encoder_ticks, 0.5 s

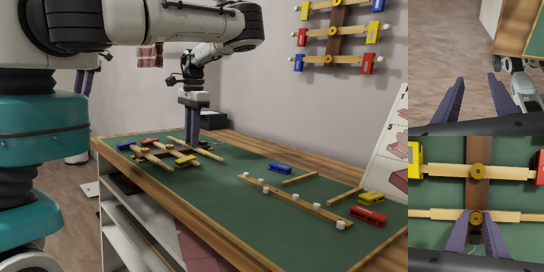R joints 94 20 -104 85 -85 78 -96, 495 -75 46, 0 0 -100, 35 94 0, 25. L joints 93 71 -86 99 99 -109 -148, 378 406 140, -24 -1 -97, 5 -100 0, 45. Torso joints 342. Base. Camera -180 -663 279, 76 61 -23, 63 -78 4
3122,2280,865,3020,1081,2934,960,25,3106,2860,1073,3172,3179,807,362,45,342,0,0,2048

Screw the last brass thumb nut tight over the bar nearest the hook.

3144,2275,839,3020,1104,2919,1680,0,3108,2860,1074,3171,3180,803,363,45,341,0,0,2048
